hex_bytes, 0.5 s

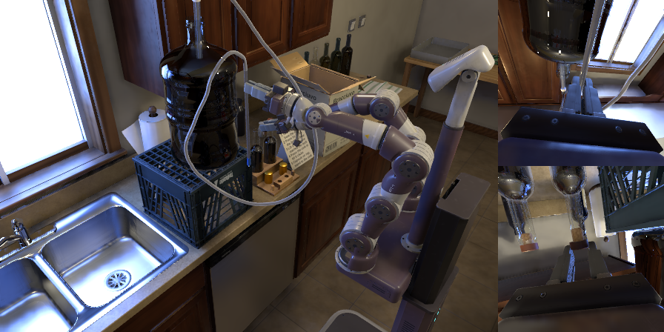R 60 804 1440, -83 35 44, -47 0 -88, 27. L -1 471 1078, -85 -17 50, -51 1 -86, 9. Base. Camera 2012, -1 57 82, 100 1 0

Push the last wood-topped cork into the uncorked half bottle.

6868029A9800800800FCD80880080F800800800FFF800800800
